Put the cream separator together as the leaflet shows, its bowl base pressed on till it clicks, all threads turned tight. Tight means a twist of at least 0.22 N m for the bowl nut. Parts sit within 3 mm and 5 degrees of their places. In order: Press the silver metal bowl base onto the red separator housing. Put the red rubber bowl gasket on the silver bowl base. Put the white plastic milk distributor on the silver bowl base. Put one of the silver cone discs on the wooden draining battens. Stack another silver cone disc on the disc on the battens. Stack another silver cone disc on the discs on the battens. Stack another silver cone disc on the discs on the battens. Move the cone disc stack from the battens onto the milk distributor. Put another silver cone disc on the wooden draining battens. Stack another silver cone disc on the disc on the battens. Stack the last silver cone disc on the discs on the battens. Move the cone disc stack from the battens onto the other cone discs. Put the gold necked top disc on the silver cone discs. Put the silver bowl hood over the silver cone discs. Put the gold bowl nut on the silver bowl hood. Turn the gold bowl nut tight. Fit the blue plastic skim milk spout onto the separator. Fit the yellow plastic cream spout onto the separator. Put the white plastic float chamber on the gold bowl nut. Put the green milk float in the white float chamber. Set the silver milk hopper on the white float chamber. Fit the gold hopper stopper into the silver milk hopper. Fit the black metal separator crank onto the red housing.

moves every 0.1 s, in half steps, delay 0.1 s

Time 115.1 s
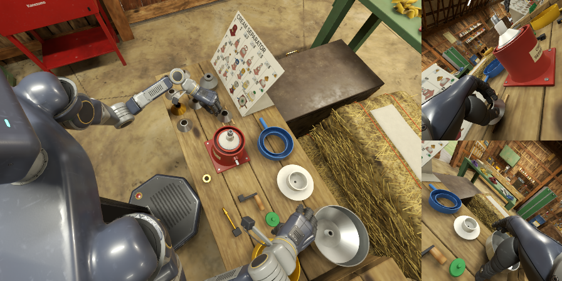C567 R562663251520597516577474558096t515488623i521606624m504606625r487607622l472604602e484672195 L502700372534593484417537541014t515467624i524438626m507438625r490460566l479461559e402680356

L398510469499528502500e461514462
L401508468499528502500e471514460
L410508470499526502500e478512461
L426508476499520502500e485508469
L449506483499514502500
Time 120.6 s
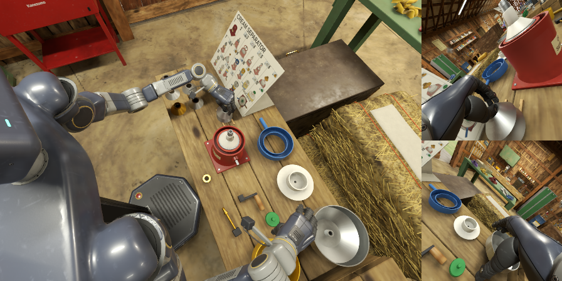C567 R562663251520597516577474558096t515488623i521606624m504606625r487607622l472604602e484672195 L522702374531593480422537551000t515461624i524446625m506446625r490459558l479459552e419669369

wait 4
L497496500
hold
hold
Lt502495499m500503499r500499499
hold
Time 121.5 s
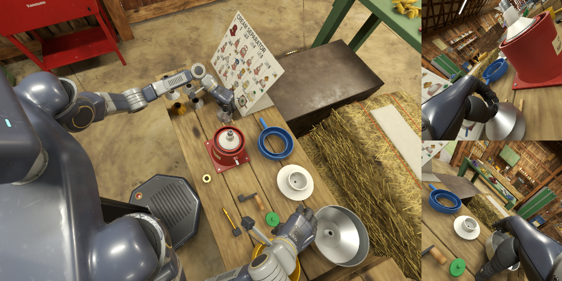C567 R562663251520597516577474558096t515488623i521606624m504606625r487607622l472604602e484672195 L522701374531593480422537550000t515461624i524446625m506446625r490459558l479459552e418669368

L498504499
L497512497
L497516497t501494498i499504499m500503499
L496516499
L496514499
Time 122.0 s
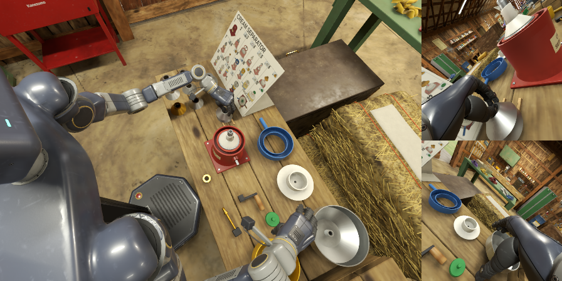C567 R562663251520597516577474558096t515488623i521606624m504606625r487607622l472604602e484672195 L522704374531593480422537550000t516461624i523446626m506447625r490458557l479459552e418670368

hold
hold
Lt500496499i500503499
Lt500498500i500501500m500501500
Lt500501500i500499500m500499500
Lt500502500i499498500m500498500
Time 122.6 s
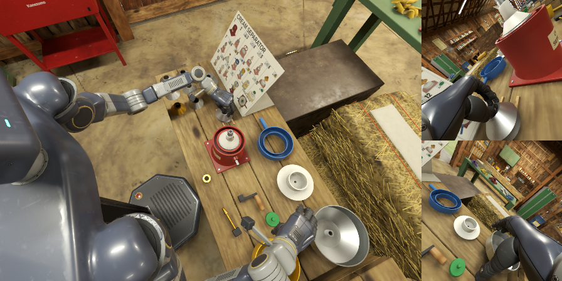C567 R562663251520597516577474558096t515488623i521606624m504606625r487607622l472604602e484672195 L522706374531593480422537550000t515461624i524446626m507447625r490458557l479459552e418670367

Lt500504500i500497500m500497500
Lt500505500i500496500m500496500
Lt500506500i500494500m500494500r500501504l500501503
Lt500504500l500501504
Lt500501500l500501503
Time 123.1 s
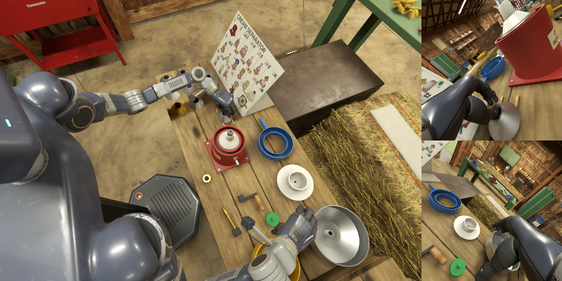C567 R562663251520597516577474558096t515488623i521606624m504606625r487607622l472604602e484672195 L522706374531593480422537550010t515467624i523441626m507442625r490458558l479459553e418670367

Lr500500502l500500502
L497496500r500500502l500500502
L490486505
L482472511r500500502l500500502
L472460518r500500502e480492514
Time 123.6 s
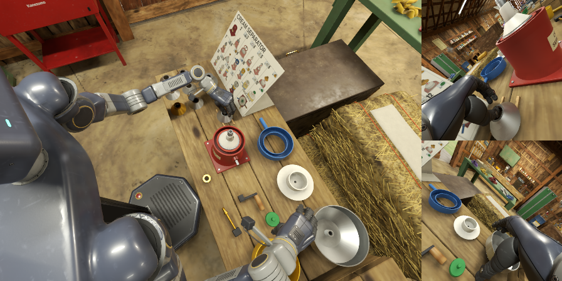C567 R562663251520597516577474558096t515488623i521606624m504606625r487607622l472604602e484672195 L521704375531593480422537550014t515468624i523438626m507439625r490459563l478460557e418670367

L459456523r500500502e471494515
L437478533500498500500e459506502
L419504546500494500500r500501501l501501501e448516490
L409516551500492500500r500501501e446516486
L409516551500494500500e451514487
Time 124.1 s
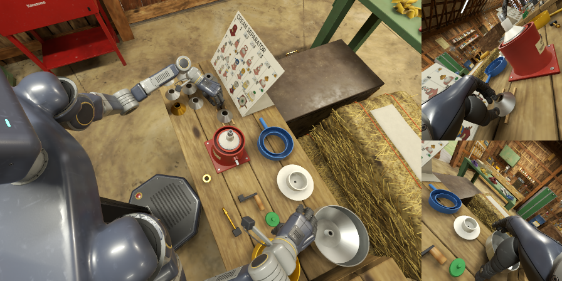C567 R562663251520597516577474558096t515488623i521606624m504606625r487607622l472604602e484672195 L505699385532593482420537548014t515468624i523438626m507439625r490459565l478460559e408672368

L416516547500494500500e459510489
L425516542499496502500
L444510531499498502500
L465506520500498500500
L482502509500498500500
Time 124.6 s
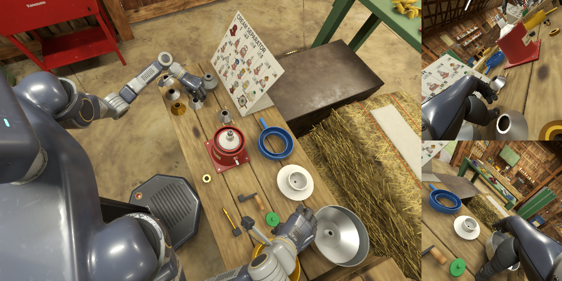C567 R561663251520597515577474558096t515488623i521606624m504606625r487607622l472604602e484672195 L485703396533593482418538544014t515468624i523438626m507439625r490460566l479461559e397674365

hold
hold
hold
hold
L498516499
L497532497
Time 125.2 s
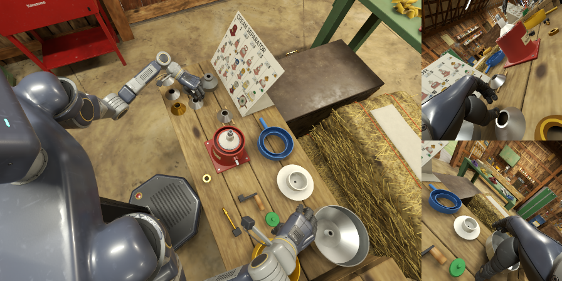C567 R562663251520597515577474558096t515488623i521606624m504606625r487607622l472604602e484672195 L484703397533593483418537543014t515468624i523438626m507439625r490460566l479461559e396675364

L497534497
L497530500
L497518500
hold
hold
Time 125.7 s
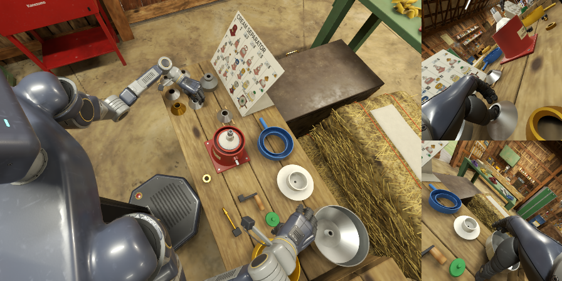C567 R562663251520597516577474558096t515488623i521606624m504606625r487607622l472604602e484672195 L484710396533593483418538543012t515466624i523438626m507439625r490460566l479461559e397676363

Lt500498500i500506499m500504500
Lt500497500i500507499m500505500
Lm500505500
Lt500497500i500505500m500505500
Lt500497500i500499500m500505500
Lt500497500m499505500
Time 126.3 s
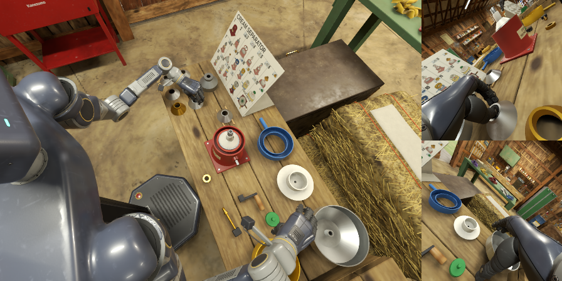C567 R562663251520597516577474558096t515488623i521606624m504606625r487607622l472604602e484672195 L484711396533593483418537543003t515463624i524445626m507445626r490460566l479461559e397676363

Lt500498499i500502499m499501499
Lt501495498i500504499m499502498r500500497l500500498
Lt500497499i500503500
Lt500496499i500502500r500500497l500500497
Lr500499498
Lt500495499i499503499m500502499r500499498l500499498
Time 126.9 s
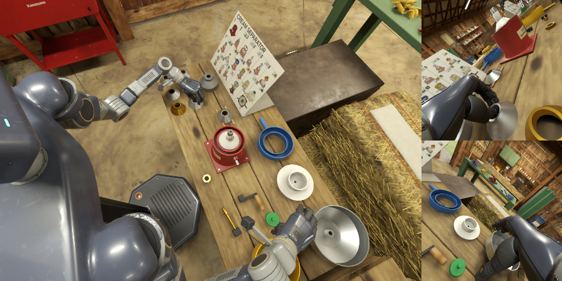C567 R562663251520597515577474558096t515488623i521606624m504606625r487607622l472604602e484672195 L484711396533593482418538543002t515462624i524446625m506446625r490460563l479461557e397676363

Lr500499498
L498498499r500499498l500499498
L500486497
L504472495
L516464490t501495498m500503499r500500499
L532464480i500503499
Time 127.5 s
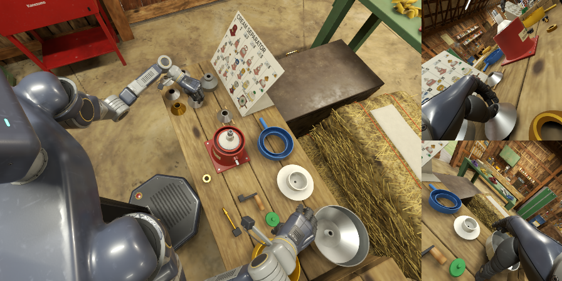C567 R562663251520597515577474558096t515488623i521606624m504606625r487607622l472604602e484672195 L485707396533593483418537543000t515462624i523446625m506446625r490458560l478460554e397676363

L554468470
L571472460l501500499e527490515
L577474455t500494498i499503499r500499499
L577476453
L579482454t500493498
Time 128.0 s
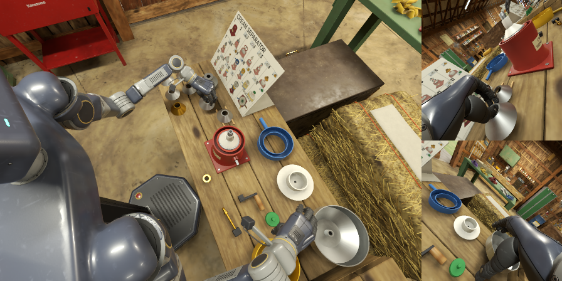C567 R562663251520597515577474558096t515488623i521606624m504606625r487607622l472604602e484672195 L502699386533593482418537544000t515462624i524447625m506447625r490458559l479460553e403674366

L577488455r500500499l500499499
L568496460
L554504467
L534514479
L515518492
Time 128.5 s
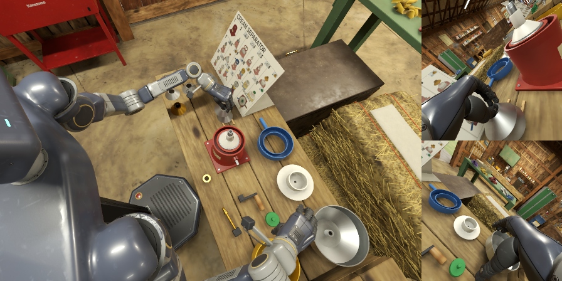C567 R562663251520597515577474558096t515488623i521606624m504606625r487607622l472604602e484672195 L521698375533593482418537543000t515461624i524447625m506446625r490458558l479459552e414671367

L501512498
hold
L497500500
hold
L498500499
L500506497
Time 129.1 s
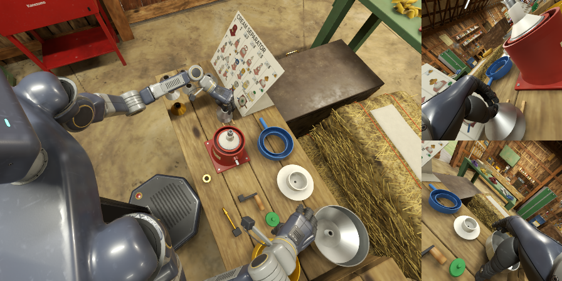C567 R562663251520597516577474558096t515488623i521606624m504606625r487607622l472604602e484672195 L522701375533593483418537543000t515461624i524447625m506446625r490458558l479459552e416671366

L500512497
L498516499i499504498e500498503
L498516499
L497510500
hold
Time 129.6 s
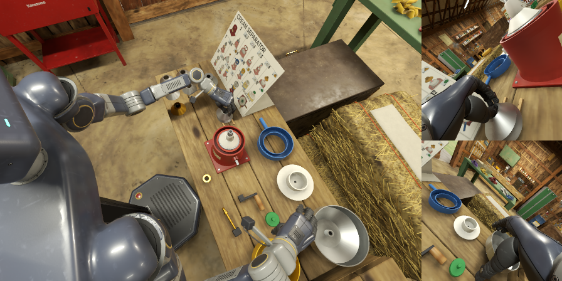C567 R562663251520597515577474558096t515488623i521606624m504606625r487607622l472604602e484672195 L523705374533593483418537543000t515461624i524447625m506446625r490458558l479459552e416672366

hold
L498500499t500497499i500502500m500501500
Lt500501500i500501500m500501500
Lt500502500i500499500m500498500
Lt500503500i500497500m500497500
Lt500503500i500495500m500495500
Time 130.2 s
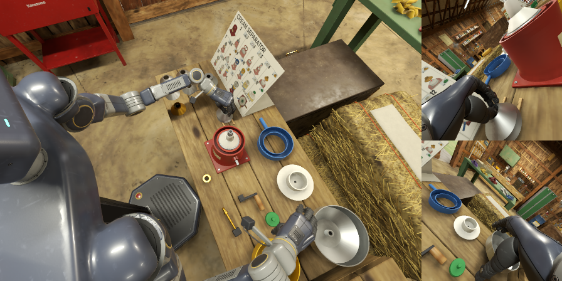C567 R562663251520597516577474558096t515488623i521606624m504606625r487607622l472604602e484672195 L522705374533593483418537543002t514463624i524447625m506446625r490458558l479459552e416672366

Lt500503500i500495500m500496500
Li500496500m500496500r500500501l500501501
Li500497500m500497500r500500503l500500502
Lr500500504l500500503
Lr500500504l500501503
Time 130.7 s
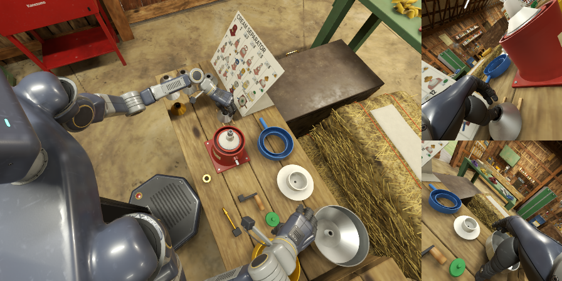C567 R562663251520597516577474558096t515488623i521606624m504606625r487607622l472604602e484672195 L523705374533593483418537543012t514467624i524441625m506440625r490458559l478459553e416672366

L493490502i500499500l500501503
L485478505r499500502
L477466512r499500502l500500502
L469456521
L458464538500498500500r500501501
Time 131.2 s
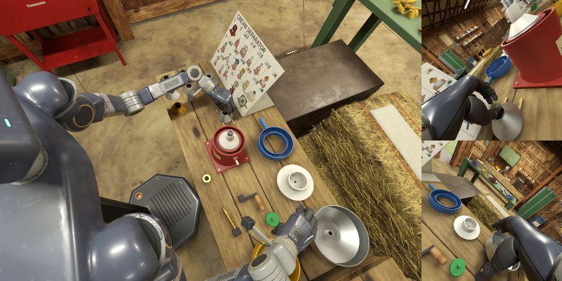C567 R562663251520597516577474558096t515488623i521606624m504606625r487607622l472604602e484672195 L520701376533593483418537543013t514467624i524439625m506439625r490458564l478460557e414672367

L440488559500494500500r500501501l500500501
L428506570500492500500
L424512574500492500500r500501501e462500505
L424512574500492500500l501501501e464496509
L425512576500492500500e469494508
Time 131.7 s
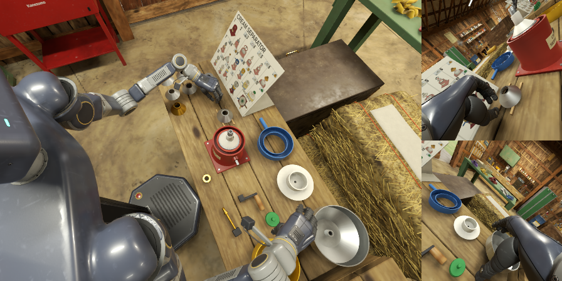C567 R562663251520597516577474558096t515488623i521606624m504606625r487607622l472604602e484672195 L504698392534593485416538539013t514467624i524439625m506439625r490459565l478460559e405672368

L427512574499492502500e475492511
L425512573499492502500e477488515
L429512571502492501500e479486516
L433510566502492501500e483484517
L446508551500494500500e490484515
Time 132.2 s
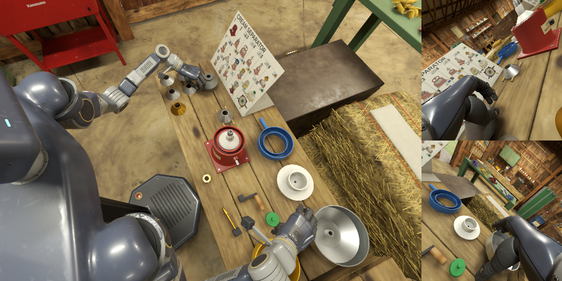C567 R562663251520597515577474558096t515488623i521606624m504606625r487607622l472604602e484672195 L483701413535593487413538532013t514467624i524439625m506439625r490460566l479461560e397670371

L465506536500496500500
L479502519
L491500508
hold
hold
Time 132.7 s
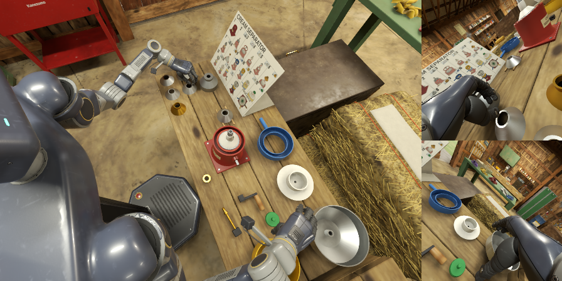C567 R562663251521597515577474558096t515488623i521606624m504606625r487607622l472604602e484672195 L475703422536593488412538529013t514467624i524439625m506439625r490460566l479461560e396667373

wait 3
L500498497
hold
hold
L498500499
hold
L498502499
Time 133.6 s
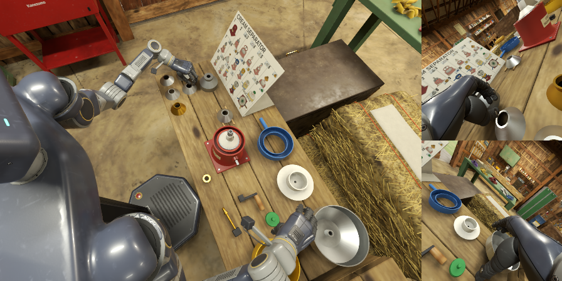C567 R561663251520597515577474558096t515488623i521606624m504606625r487607622l472604602e484672195 L475703421536593488412537529013t514467624i524439625m506439625r490460566l479461560e396667373

L498514499
L497528497500498500500
L496534499
L496530499
L498518499
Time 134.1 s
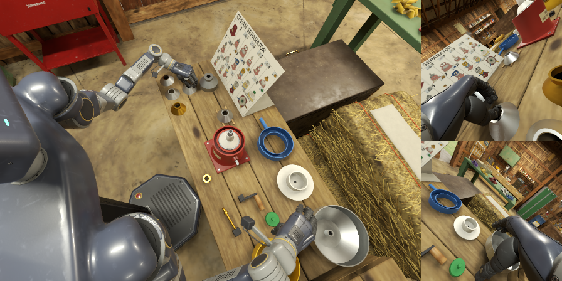C567 R561663251520597515577474558096t515488623i521606624m504606625r487607622l472604602e484672195 L474709421536593488412537528013t514467624i524439625m506439625r490460566l479461560e396668372

Lt501501500
hold
hold
Lt500496500i500504500m500505500
hold
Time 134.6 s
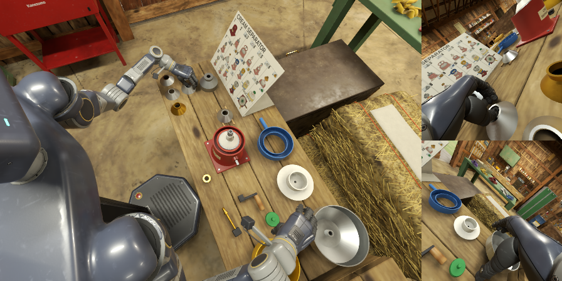C567 R562663251520597515577474558096t515488623i521606624m504606625r487607622l472604602e484672195 L474711421536593489412537528013t515467624i524439625m506439625r490460566l479461560e397668372

Li500504500m500505500
Lt500496500i500504500m500505500
L498498499i500504500m500505500
Lt500498500i500504500m500501500
Lt500501500i500505500
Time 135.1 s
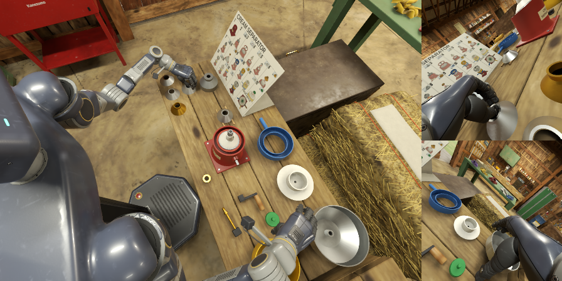C567 R561663251520597515577474558096t515488623i521606624m504606625r487607622l472604602e484672195 L474711421536593489412537528002t515463625i524446625m506446626r490460566l479461560e397668372

Lt500496498i499501499m500503498
Lt501492498i499502499m500506498r500500497l500500497
Lt500493498i499499499m500504499
Li500501499m500502499
Lt500495499r500500497l501499498
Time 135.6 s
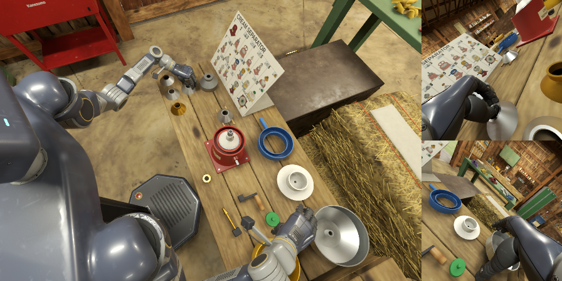C567 R561663251520597515577474558096t515488623i521606624m504606625r487607622l472604602e484672195 L474711421536593489412537528001t515462624i524446625m507446626r490460563l478461557e397668372

Lm499503499l501499498
hold
Lr500499498l500500499
L498490499
L500476497
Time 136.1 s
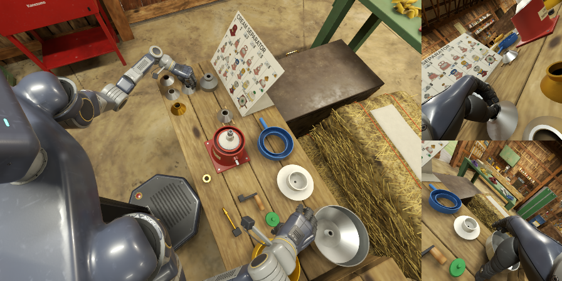C567 R561663251520597515577474558096t515488623i521606624m504606625r487607622l472604602e484672195 L474711421536593489412537528001t515462625i524446625m506446626r490459560l479460555e397668372

L506462492t500495498m500503498r500499499
L516448485i499502499l500499499
L529440469i499502500
L546440452m500503499e500506494
L560454441e506508492
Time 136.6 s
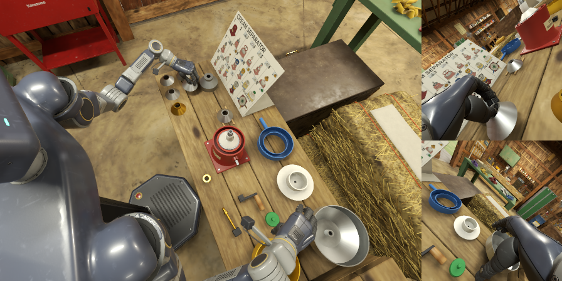C567 R561663251521597515577474558096t515488623i521606624m504606625r487607622l472604602e484672195 L479698416535593489412537528000t515462624i524446625m506447625r490458559l478459554e396669371

L568472435e516512487
L571488429e521514484
L572500427e524514484
L574504429e527512486
L574506429t500494498i500502499e529510488
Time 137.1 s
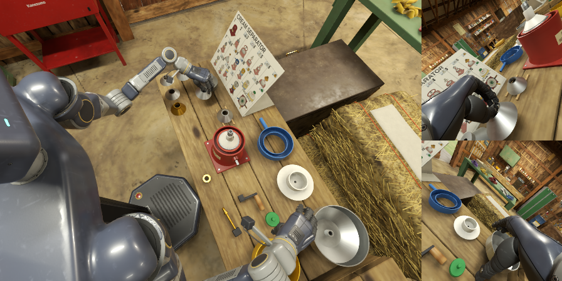C567 R562663251520597515577474558096t515488623i521606624m504606625r487607622l472604602e484672195 L499694398535593489411537528000t515462624i523446625m506447625r490458559l478459554e400672368

L571506429e532506490
L570508430t500493498r500500499l501500499e533504492
L564508437r500499499
L555508444
L538512461i499503499r500499499
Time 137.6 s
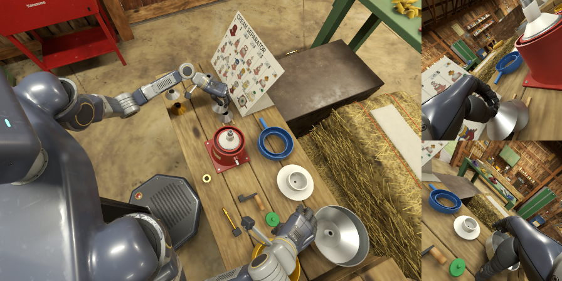C567 R562663251520597515577474558096t515488623i521606624m504606625r487607622l472604602e484672195 L519696379535593489411537528000t515461624i524446625m506447625r490458558l479459553e409674365

L520520480
L506518492
L500508497
hold
hold
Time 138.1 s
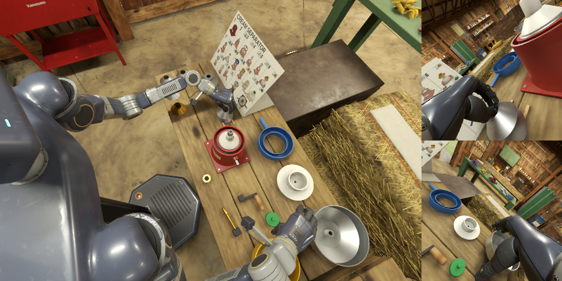C567 R562663251520597515577474558096t515488623i521606624m504606625r487607622l472604602e484672195 L523700375535593489412537528000t515461624i524447625m506447625r490457558l479459553e412675364

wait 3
L497498500
hold
hold
L499506502
L497514503
L499518502
L500516500
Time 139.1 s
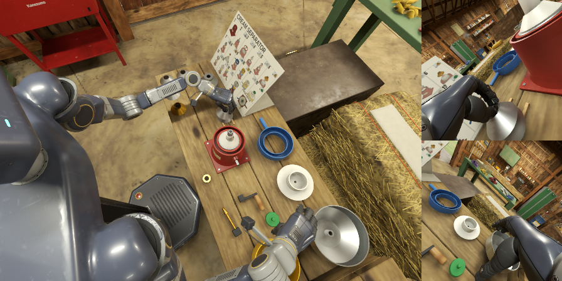C567 R562663251520597516577474558096t515488623i521606624m504606625r487607622l472604602e484672195 L523702376535593489412537528000t515461624i524447625m506447625r490457558l479459553e412675363

hold
L497502500
Lt500496499i500501500
Lr500501501
Lt500497499m500502499l500500501
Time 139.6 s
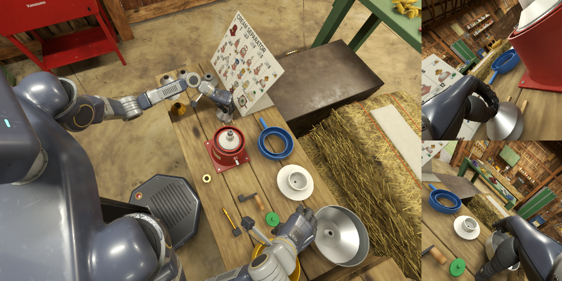C567 R562663251520597516577474558096t515488623i521606624m504606625r487607622l472604602e484672195 L523704376536593489412537528000t515462624i524446625m506447625r490457558l479459553e412675362

Lt500499500i500501500m500501500r499500500l500500501
Lt500501500i500499500m500499500r500499499l500500499
Lt500502500i500498500m500498500l500500499
Lt500503500i500496500m500496500
Lt500504500i500495500m500495500
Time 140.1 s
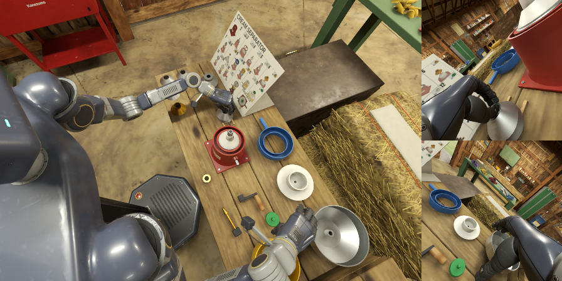C567 R562663251520597516577474558096t515488623i521606624m504606625r487607622l472604602e484672195 L523704376535593489412537528004t515464625i524445625m506446626r490457558l478459552e412675362

Lt500505500i500495500m500493500r500502503l500500502
Lt500502500m500495500r500502504l500500503
Lr500501503l500501503
Li500499500r500500502
L497496500r500500502l500500502
L490486502l500500502
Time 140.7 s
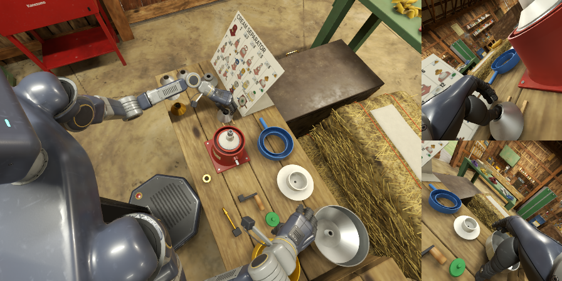C567 R562663251520597516577474558096t515488623i521606624m504606625r487607622l472604602e484672195 L523704376535593489412537528014t515468625i524439625m506438626r490459561l478460555e412675362

L483474504t500503500i500496500m500497500r500500502
L479464506502498501500t500512500i500488500m500488500r500500502l500500502
L480460504500496506500t500520500i500480500m500480500
L489474501500488513500t500525500i500475500m500475500r500501502l501501502e494488516
L498494499502478520500t500527500i500474500m500474500
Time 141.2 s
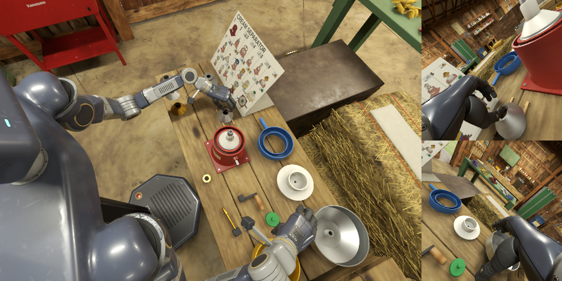C567 R562663251520597516577474558096t515488623i521606624m504606625r487607622l472604602e484672195 L519697377534593490410536527036t515478625i524428626m506427626r490459564l478460558e410675363

L501504498502474523500t500522499m500480499
L503504497503474521500t500513499i500489500m500488499
L503506497503474521500
L501508498502474523500i500498500
L501506498502476520500
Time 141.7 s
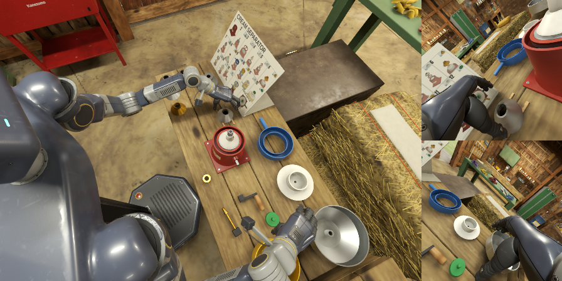C567 R562663251520597516577474558096t515488623i521606624m504606625r487607622l472604602e484672195 L519697377516599497401516505093t515508624i524399626m507399625r490460566l479461560e412672366

L500504500503478518500
L500504500501484514500
L500502500501490508500
hold
hold
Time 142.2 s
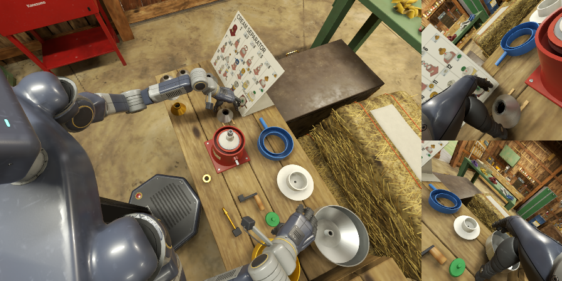C567 R562663251520597516577474558096t515488623i521606624m504606625r487607622l472604602e484672195 L519699377501600500401501488094t515508624i524399626m507399625r490460566l479461560e418670368

L497514500
L496532499
L496544499
L497544500
L498536499
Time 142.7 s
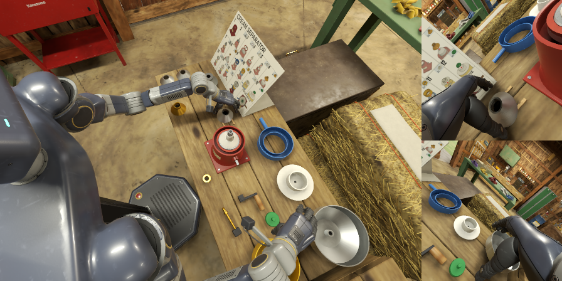C567 R562663251520597516577474558096t515488623i521606624m504606625r487607622l472604602e484672195 L519705377501600500401501488094t515508624i524399626m507399625r490460566l479461560e417672366

L498524499
L497516500
L497512500
L497510500500500500500
L497508500
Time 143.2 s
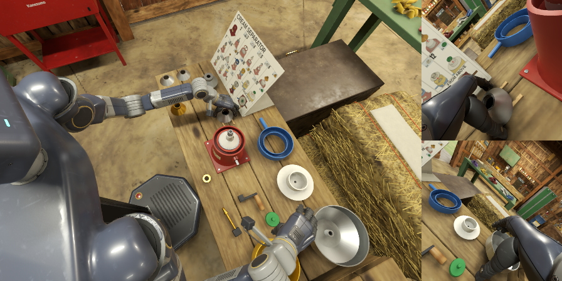C567 R562663251520597516577474558096t515488623i521606624m504606625r487607622l472604602e484672195 L519712377501600500401501488094t515508624i524399626m507399625r490460566l479461560e416673364

L498508499
L498508499
hold
hold
hold
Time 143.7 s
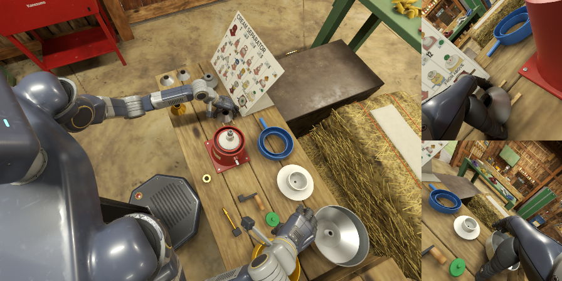C567 R562663251520597516577474558096t515488623i521606624m504606625r487607622l472604602e484672195 L519714377501600500401501488094t515508624i524399626m507399625r490460566l479461560e416674363

hold
L497500500499500502500t500495501i500503500m500505501
Lt500494500i500504499m500506500
hold
Lt500496500i500504500m500505500
Lt500495500i500506500m500506500
Lt500494500i500507500
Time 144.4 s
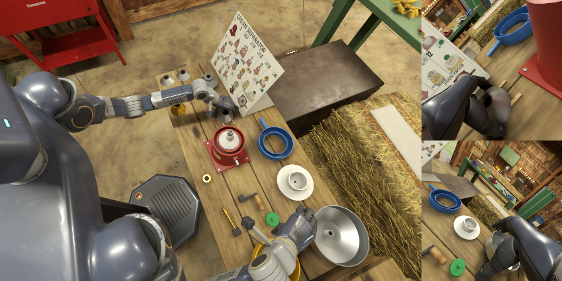C567 R562663251520597516577474558096t515488623i521606624m504606625r487607622l472604602e484672195 L519714377501600500401501488083t515502624i524405625m507403625r490460566l479461560e416674363

Lt500499500i500501500m500506501
Lm500506500
hold
Lt500498500i500501500m500501500
Lt500492501i499503501m500501501l500500499
Lt500489501i499505501m500503501r500500497l500500497
Lt500491501l501500497
Lm500504500r500500497
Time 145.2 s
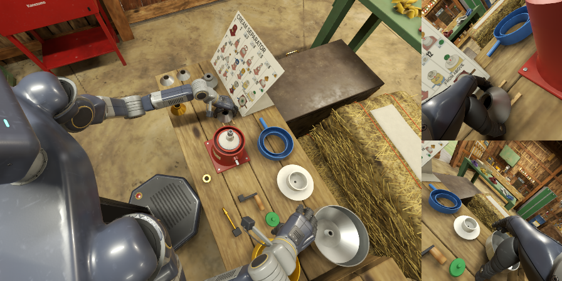C567 R562663251520597516577474558096t515488623i521606624m504606625r487607622l472604602e484672195 L519714377501600500401501488078t515500624i524407626m506408625r490460565l479461559e416674363

Lr500500497l501499498
Li500504500l500500498
Lr500500497l500500498
L498500499l500500498
L498486499e501492511
L498468496r499499499l500499498
L499448492
